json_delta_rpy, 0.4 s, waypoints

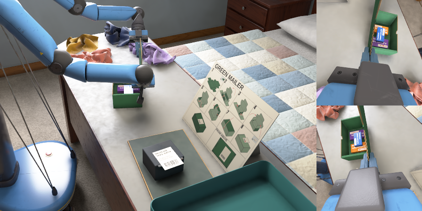R 608 -118 147, 2 74 -67, 100 -3 0, 6. L 618 184 146, -2 -75 -66, -100 3 0, 6. Base. Camera 509 -1539 1022, 10 82 -57, 99 -12 1

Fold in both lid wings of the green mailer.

{"right": {"position": {"x": -10.4, "y": 1.3, "z": -0.4}, "rotation": {"roll": 0.0, "pitch": 0.1, "yaw": -11.0}, "grip": 0.00}, "left": {"position": {"x": -9.7, "y": -1.2, "z": -0.4}, "rotation": {"roll": 0.0, "pitch": 0.1, "yaw": 11.0}, "grip": 0.00}, "base": {"forward": -0.1, "left": -0.5, "turn_left": 0.1}}
